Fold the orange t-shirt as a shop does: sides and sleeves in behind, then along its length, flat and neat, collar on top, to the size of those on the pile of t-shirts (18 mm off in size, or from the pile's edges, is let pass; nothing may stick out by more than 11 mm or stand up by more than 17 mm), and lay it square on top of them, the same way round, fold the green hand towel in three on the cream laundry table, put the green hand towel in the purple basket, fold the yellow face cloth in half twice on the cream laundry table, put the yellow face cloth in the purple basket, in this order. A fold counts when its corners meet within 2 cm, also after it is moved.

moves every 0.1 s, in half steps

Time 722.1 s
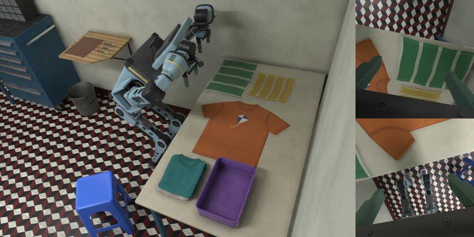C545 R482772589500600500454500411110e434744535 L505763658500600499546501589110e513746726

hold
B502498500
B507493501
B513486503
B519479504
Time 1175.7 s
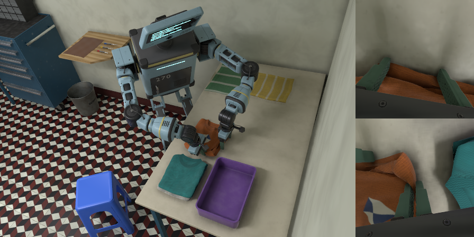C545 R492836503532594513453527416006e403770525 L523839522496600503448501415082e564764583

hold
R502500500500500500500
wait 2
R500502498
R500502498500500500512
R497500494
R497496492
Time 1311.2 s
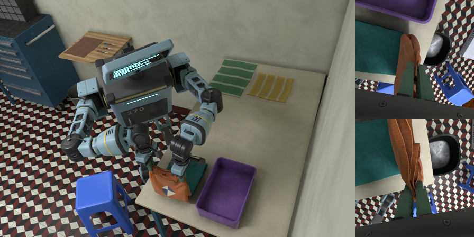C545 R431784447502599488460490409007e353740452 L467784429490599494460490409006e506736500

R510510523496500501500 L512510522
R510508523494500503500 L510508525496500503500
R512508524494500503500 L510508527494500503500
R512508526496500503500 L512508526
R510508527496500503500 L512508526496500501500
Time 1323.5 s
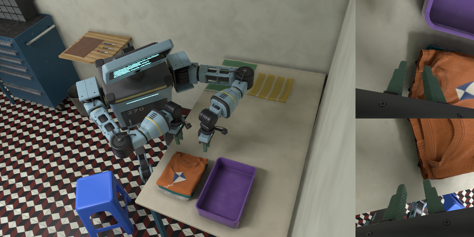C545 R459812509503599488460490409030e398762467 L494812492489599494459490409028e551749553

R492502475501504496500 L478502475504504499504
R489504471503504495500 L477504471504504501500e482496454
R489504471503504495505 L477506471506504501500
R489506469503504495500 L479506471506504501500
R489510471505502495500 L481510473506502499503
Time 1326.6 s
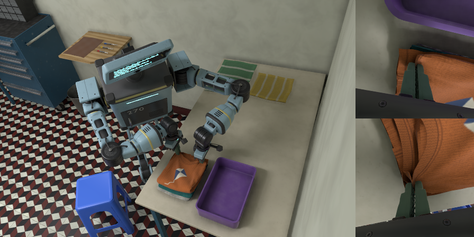C545 R456825500509599495455500411004e384770462 L488825482490599505456500410002e543755535

hold
hold
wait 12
R500496500496500503500 L500496500496500501500
R500494502492500503500 L500494502492500503500
R503494504489500506500 L503494504489500506500
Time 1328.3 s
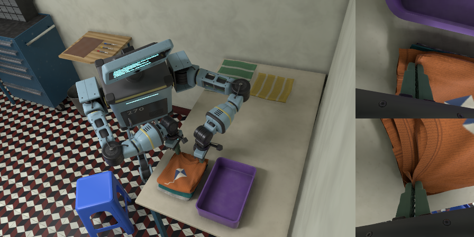C545 R456825500508599493455497411004e386769462 L488825482489599502456497410002e544755537

R503494506489500506500 L503494506489500506500
R503496508489500506500 L503496508489500506500
R503498508489500506508 L503500506489500506510
R503500504490500504500 L503502504491500506500
R502502502494500503510 L501502504494500503510
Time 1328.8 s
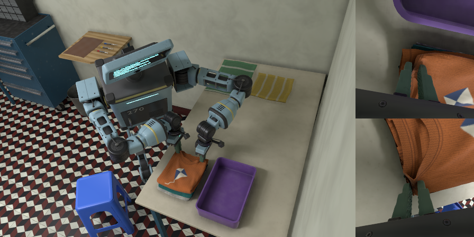C545 R457824502503598483456486411012e392766465 L489824484484598492456486411012e548755544

R501502504494500503500 L501502506494500503500
R503502508 L503500508
R506500513 L506500513498500500500
R507500517 L507500517e507492515
R509500521 L509500521
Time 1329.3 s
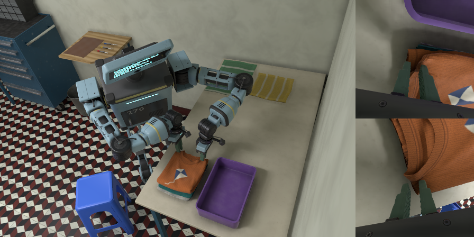C545 R458824504502598480456483412016e396766467 L490824487483598489456483412016e549755548

R510498523 L511498520
R509494521502500500500 L509494521504500499500
R509488519506500497497 L509488519508500497497
R506474511509500494500 L506474513509500494497
R501464506513500494497e486500490 L503464506511500494497
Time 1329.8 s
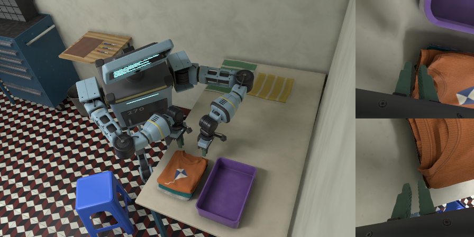C545 R461821509504599484456487411013e398766469 L492821492485599493456487411013e551753551

R500460500513500494500e480498487 L498460500513500494500
R497462496511500494500e482496487 L497462496513500494500
R497476496 L499476496
R500494498502500500500 L500492498
hold
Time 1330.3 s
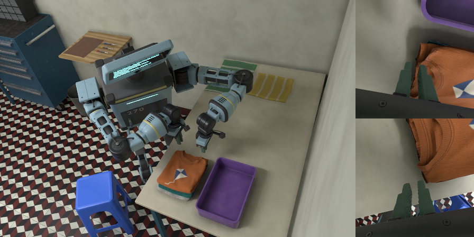C545 R460813509508599492456496411013e395765466 L492813491489599501456496410012e549749547

R500500500
hold
R499502496 L497502494502500500500
R498502490502498500500 L496502488
R497504484504498497500 L493504481502500498500
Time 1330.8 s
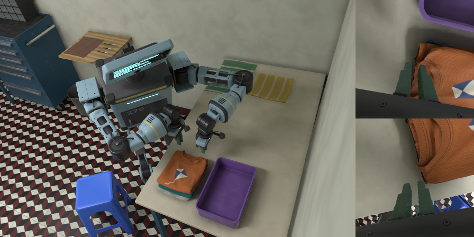C545 R460814508508599492456497410013e394766466 L491814490489599502456497410012e549749545

R497506480504500497500 L492506475502500498500
R494510477504500499500 L492510473504498497500
R494512475 L492510473
R494514477502500498500 L490514473502500500500
R494514479 L490514477
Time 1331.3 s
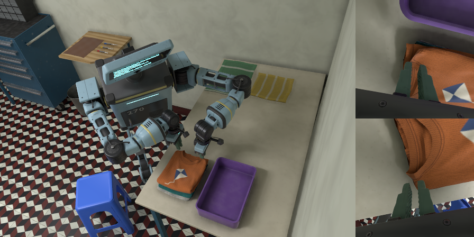C545 R459816502509599495456500410013e388767463 L489816483491599504456500410012e545751537

R493512485 L493512483
R496512488 L496512488
R499520494 L497522494
R500530498 L500530498e497506496
R500530500 L500530500
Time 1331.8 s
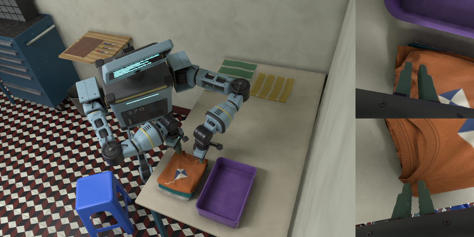C545 R458822499510599495456500410013e386770462 L488822480491599505456500410012e543753534

R500524500 L500522500
R500516500 L500516502
R500510500 L500510500
R500506500 L500506500
R500500500
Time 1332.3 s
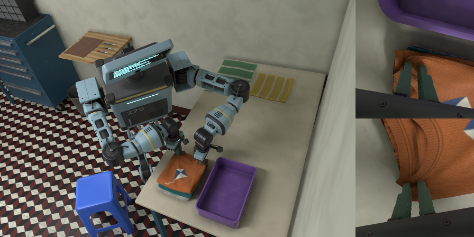C545 R458826499510599495456500410013e385771463 L488826480491599505456500410012e543754534

R500490500 L500490500
R500478498 L500478500
R497472494 L499470494
R492470489 L496470488
R486466478 L491468479
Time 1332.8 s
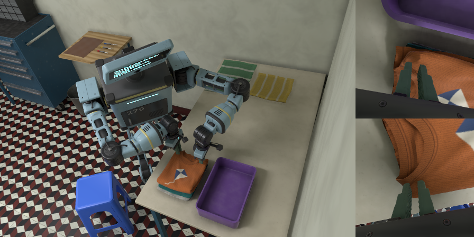C545 R457820498510599495456500410013e385768462 L488820479491599504456500410012e543752533

R481468469500498502500 L485468470
R475478458 L481476459500498498500
R469488448500498502500 L477488449
R466492441 L473494444500498498500
R463494435502498502500 L468494440
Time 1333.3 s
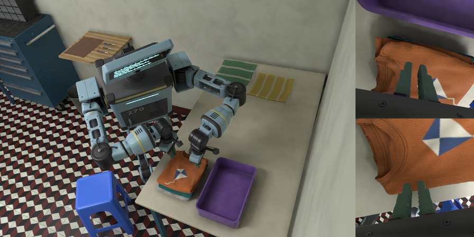C545 R450815485508600496457500410013e374764457 L483815467492600504457500409012e536750523

R460496432 L468496438498498498500
R460496428500498502500 L467498434
R460496432500498502500 L467498434500498498500
R463500433500498502500 L469500436500498498500e444494453
R466506441 L473506444498498498500
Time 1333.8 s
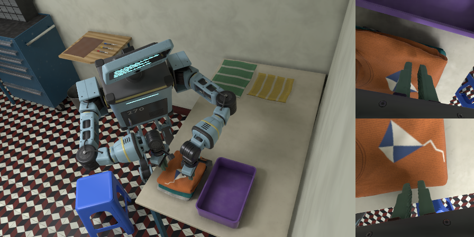C545 R440814466507600497459500409013e359762453 L474814449493600504459501409012e522750509

R472512452 L476510453
R478516463500500502500 L482516464
R486518474 L490518473
R494524487 L495524485
R497528496 L497528494
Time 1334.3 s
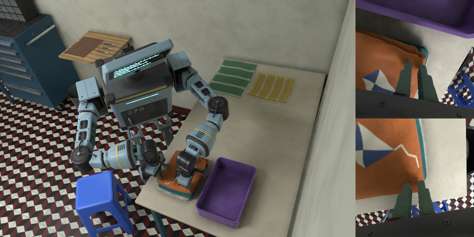C545 R434819457506600497460500409013e354763453 L470818440494600503459500409012e513753503

R500528500 L500528500
R500524502 L500524502
R500520502 L500520500
R502516500 L500516500
R500512500 L500514500
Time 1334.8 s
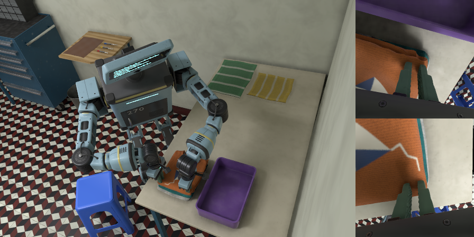C545 R434825457506600497460500409013e354766454 L470825440494600503459500409012e512756503

R500508500 L500510500
R500506500
hold
hold
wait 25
R500504500 L500504500
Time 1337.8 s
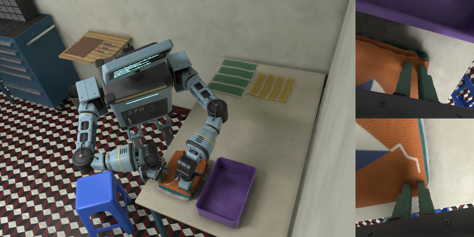C545 R435826457506600497460500409013e354767454 L470826440494600503459500409012e512756503

R500506500 L500506500
L500506500
R500504498
L500504498
R498502498 L499504496
R497502496 L497502494
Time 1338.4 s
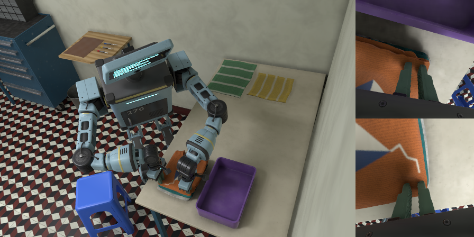C545 R434827457506600497460500409013e353767454 L470827440494600503459500409012e512757503

R497502494 L497502492
R497502494 L497502492
L497502494
hold
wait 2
L500500498
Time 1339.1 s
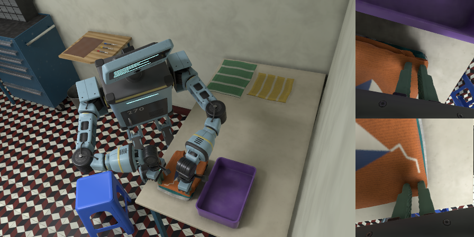C545 R434827457506600497460500409013e353767454 L469827439494600503459500409012e510757502

R500496498 L500496498
R500488500 L500490500
R500480500 L500480500
R500472500 L500470500
R503462504 L503462504
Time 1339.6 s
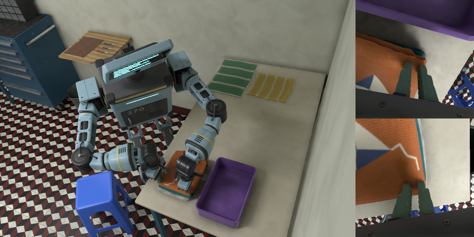C545 R434823456506600497460500409013e353765454 L469822439494600503459500409012e511755502

R505456507 L503456508
R506456513 L506456511
R506460513 L509462515
R506476509 L506478509
L501492504
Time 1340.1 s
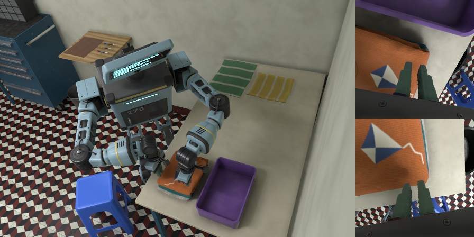C545 R435812459506600497460500409013e355760453 L471812441494600502459500409012e515750504

hold
hold
hold
B498503504
B495507512
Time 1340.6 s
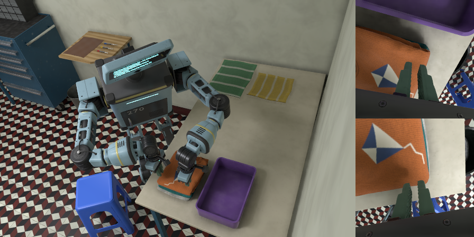C545 R436812459506600497460500408013e355760453 L471812442494600503460500408012e516750505

B491511521
B487516529
L502500502 B484520537
B481524544
B478527550
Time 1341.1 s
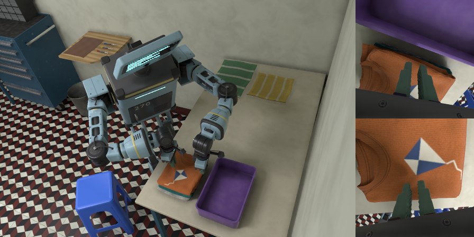C545 R455812474506600498471500404013e376760458 L492812461494600502471500404012e529750529

B475530556
B473532560
B472534563
B471534565
B470535566
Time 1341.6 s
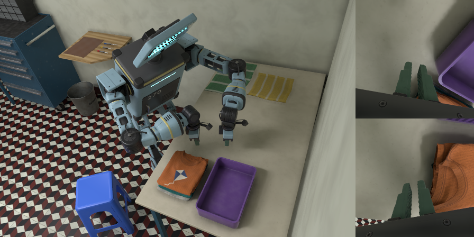C545 R487813508507600499494500400013e413760474 L526812504493600500494500400012e546750578

B470535566
B471534565
B472533563
B474532560
B476529555
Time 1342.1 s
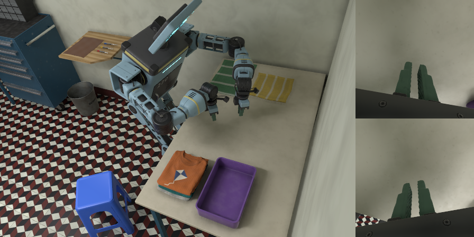C545 R511812551506600501518500402013e448760500 L549812556493600498518500402012e551750633

B478526549
B481523542
B485519535
B488515528
B492511520
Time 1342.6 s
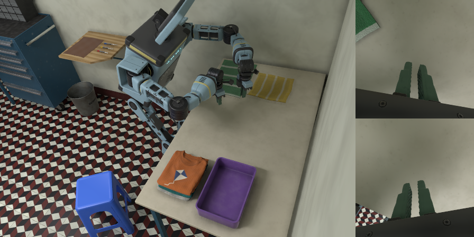C545 R520812581506600502533500406013e465760521 L557812592494600497533500406012e547750668

B495506511
hold
hold
hold
hold
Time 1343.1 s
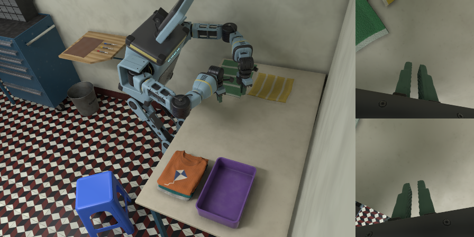C545 R520812584506600502535500406013e467760523 L558812596494600498535500406012e546750672

hold
hold
hold
R494500513500504500500 L498500502500504500500
R487502531500510500504 L499502504500510500504
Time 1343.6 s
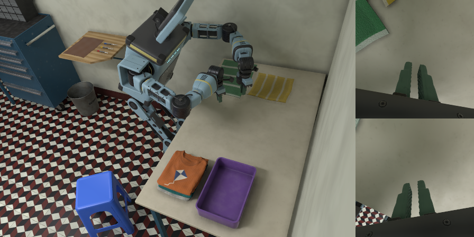C545 R520812585506600502534500406013e467760524 L558812596494600498534500406012e546750672

R479504548500516502500 L497502509502518498500
R475506559500522502504 L496504513502522498504
R473508569500526502500 L496508515502524498500
R472512576502528502504 L495512519502528498504
R474514577502528502500 L493514521502530498500
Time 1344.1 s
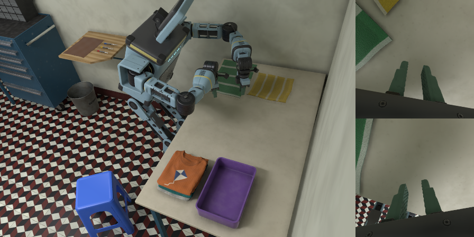C545 R513814602505600502513501401025e474764532 L557814600495600500513501401024e546750674

R476516575500530502504 L495516521500528498504
R477518573501530504500 L496518523500528500500
R479520572503528504500 L496520525502528500500
R483522570502528502500 L496522525502528498500
R485526569504528501505 L496524527501530496505
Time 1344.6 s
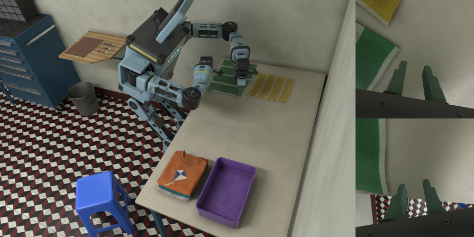C545 R507819622503600502486502401029e481769547 L555819606497600502486502401028e547752680

R487530569504530501500 L495528531501530496500
R489534567504528501500 L497534533501528496500
R490534560504526501500 L497536533502526498500
R492532552502524502500 L497532531502522498503
R497528541502518500500 L498526523502518498500
